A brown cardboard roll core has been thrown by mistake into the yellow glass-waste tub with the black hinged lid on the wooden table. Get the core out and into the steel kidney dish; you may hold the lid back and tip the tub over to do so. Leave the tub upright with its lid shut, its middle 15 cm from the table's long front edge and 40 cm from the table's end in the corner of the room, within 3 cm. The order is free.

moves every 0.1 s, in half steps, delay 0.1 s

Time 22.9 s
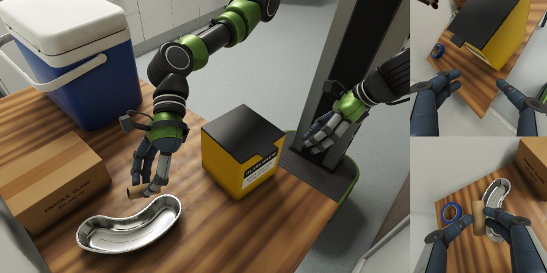C546 R470615318462579451449526582018t500482645i512516646m488518646e534568430 L563624356434570474520550584062t500540645i512461646m488461646e658598413

R500562502e497550497 L500562500e500554500
R501558502e499550498 L501558502e500554500
R501552502e499550498 L501554502e498552500
R501548502e499550498 L501550502e499552498
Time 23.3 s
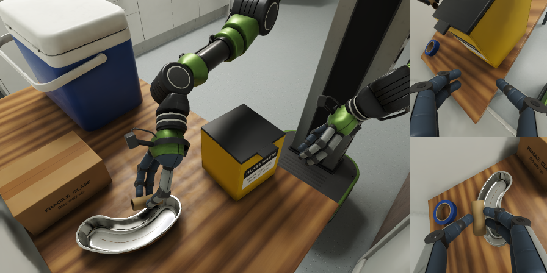C546 R470625318462579451449526582018t500482645i512516646m488518646e533578429 L563635356434570474520550584062t500540645i512461646m488461646e658607413

R501548502e499550498 L501550502e497552497
R501546502e499550498 L502546500e497552497
R501536502e500550500 L502536500e495552495
L500520500
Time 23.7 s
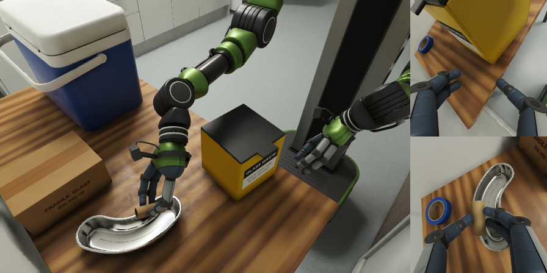C546 R470634318462579451449526582018t500482645i512516646m488518646e533587430 L563644356434570474520550584062t500540645i512461646m488461646e658616413

hold
hold
L501500502
hold
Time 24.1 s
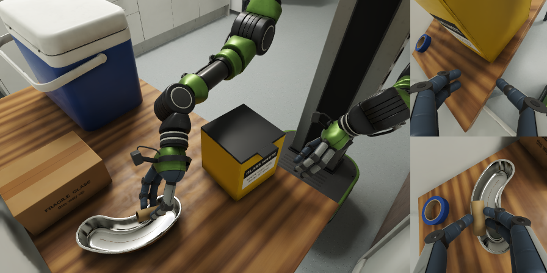C546 R470636318462579451449526582018t500482645i512516646m488518646e533589430 L563645356434570474520550584062t500540645i512461646m488461646e658618413

L501500502
hold
R502508500
R503526503
R503542503500500502500
R503550503
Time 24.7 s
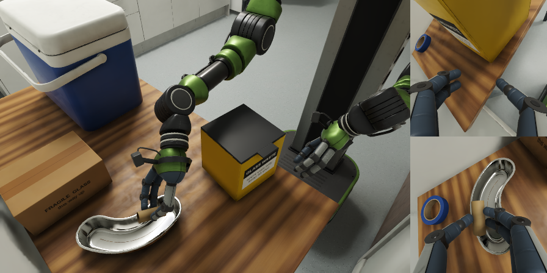C546 R470638318462579451449526582018t500482645i512516646m488518646e533588429 L563645356434570474520550584062t500540645i512461646m488461646e658618413

R504550501
R503544503
R503534503
hold
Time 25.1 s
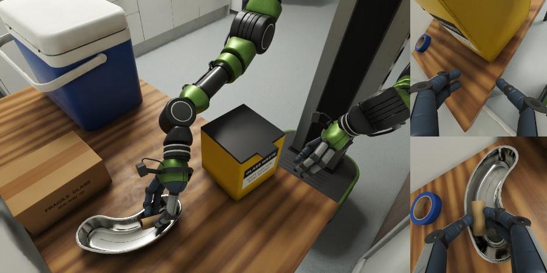C546 R471647318461578451449526582018t500482645i512516646m488518646e533587428 L563646356434570474520550584062t500540645i512461646m488461646e658618413

hold
hold
hold
Rt500504499i500499500m500495498 L493496496492504498500t500504500i500496500m500496500
R501494502t500501499m500498499 L485494492486510497500t500507500i500494500m500494500
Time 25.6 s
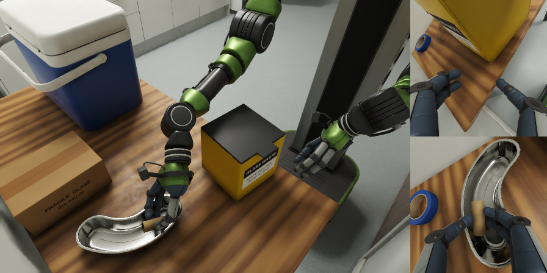C546 R471649318461578451449526582018t500482645i512516646m488518646e532586428 L563646356434570474520550584062t500540645i512461646m488461646e658618412

R505474505t500499500i500501500m500501500 L475494483479516495500t500506500
R507452512t500498500i500502500m500502500 L469494478475520494500
R510436525t500497500i500504500m500503500 L464496470473522491500
R513434545t500496500i500505500m500504500 L461498465471524491500
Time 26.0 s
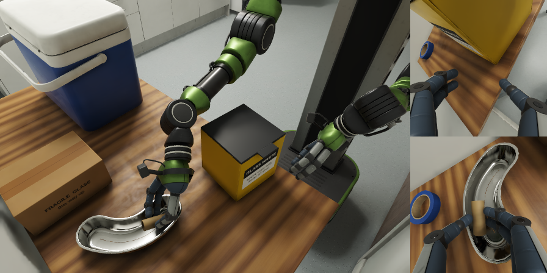C546 R471644319461578451449526582021t500480645i512518646m488520647e535590431 L558645352433569471529559575074t500546645i512456646m488456646e653618408

R515434570t500494500i500506500m500505500 L460502461471522491500
R518436591502500500500i500505500 L460506463474520489500
R521438604 L465508477478516490500
R521438611 L469508490482512491500
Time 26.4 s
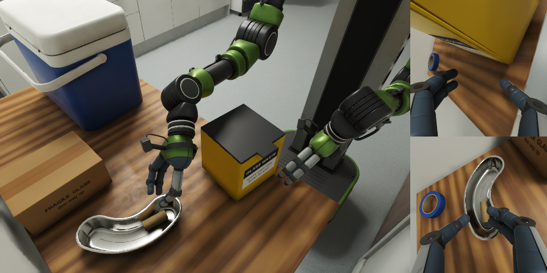C546 R474633331461578452449525582033t500474645i512524646m488525647e540601442 L551646346434568469542568560074t500546645i512455646m488455646e647618403

R523440611500498500500 L480504497
R523442613 L492500500495502497500
R523446613
R523446613
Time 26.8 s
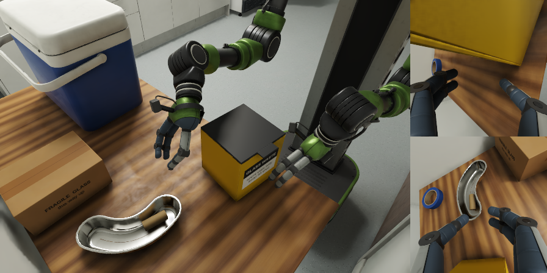C546 R478621352461578451448525582034t500474645i512525646m488525647e546609455 L548646345435568467546570554074t500546645i512455646m488455646e645617402

R525448614501498502500
R525448614
R524450616
R525450614 L500500502
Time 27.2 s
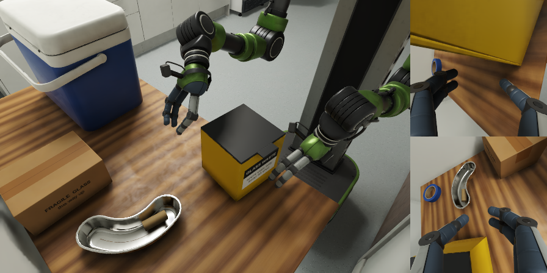C546 R482614369461578451447524581034t500474645i512525646m488525647e552613465 L548646345435568467546570554074t500546645i512455646m488455646e645617402

R525450614501498502500
R525452614
R524452609501498502500
R523456603
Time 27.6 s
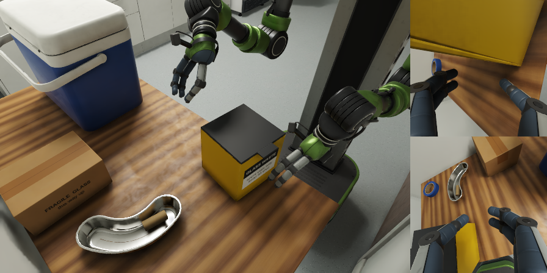C546 R487605389460578451447523581034t500474645i512525646m488525647e557616473 L548646345435568467546570554074t500546645i512455646m488455646e644617402

R521460588501498502500
R517468570
R511480544
R505490522
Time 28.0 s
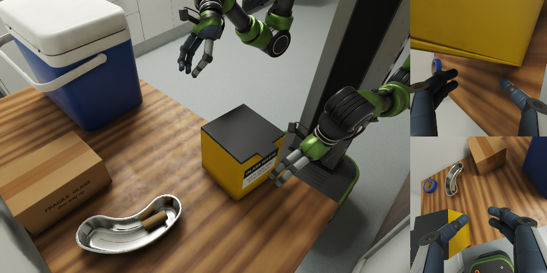C546 R490599404459577451446522581034t500474645i512525646m488525647e560617477 L548646345435568467546570554074t500546645i512455646m488455646e644617402

hold
hold
hold
hold
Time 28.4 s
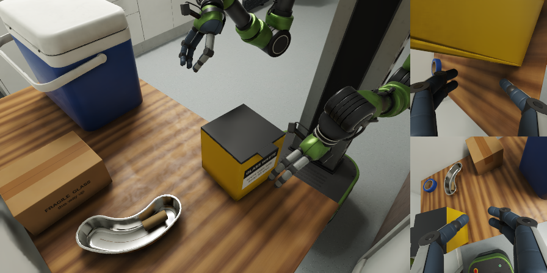C546 R490598405460578452446522581034t500474645i512525646m488525647e560617477 L548646345435568467546570554074t500546645i512455646m488455646e644617402

hold
hold
R502500499
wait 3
Rt500495500i500505500m500505500 L489498518500502500500
Rt500487500i500514500m500513500 L477498533500504500500
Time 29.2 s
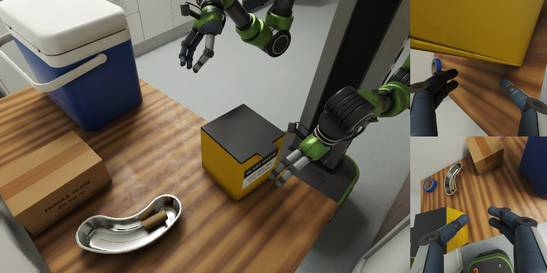C546 R490598405460578452446522581034t500474645i512525646m488525647e560617477 L548646345435568467546570554074t500546645i512455646m488455646e644617402

Rt500479500i500521500m500521500 L469498542500500500500
Rt500477500i500524500m500523500 L469498540500496500500
Ri500517500 L466498543500488500500
Ri500509500 L459498549500482500500
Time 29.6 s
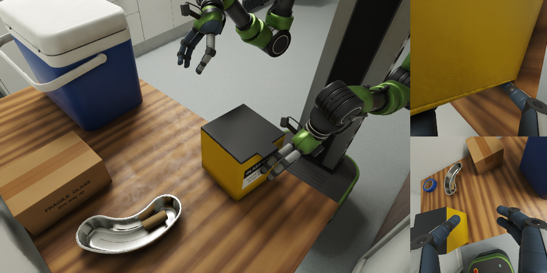C546 R490598405460578452446522581079t500451646i512547647m488547647e560617477 L543646352435569467546570554074t500547645i512455646m488455646e643617403

L444498558500474502500
L430498565500468502500
L421498569500466500500
L415498567500464500500
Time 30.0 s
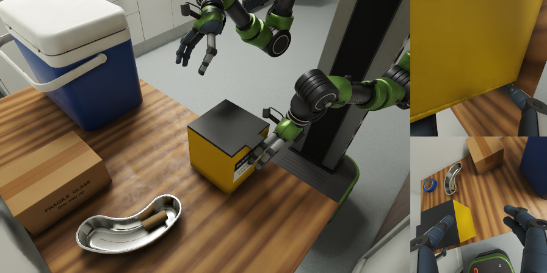C546 R490598405460578452446522581089t500446645i512553647m488552647e560617477 L533646361441568457537570561074t500547645i512455646m488455646e637616403

L419498560500466500500i500499501
L425498551500470502500
L439498538500476502500
L451498529501482502500
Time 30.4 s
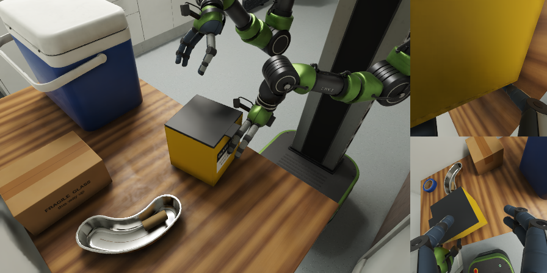C546 R490599405460578452446522581089t500446645i512553647m488552647e560617477 L519646371451568445524571567075t500547645i512454647m488455646e624613404

L473498516502488500500
L497498503
L525496490502498500500
L548492483503502503500
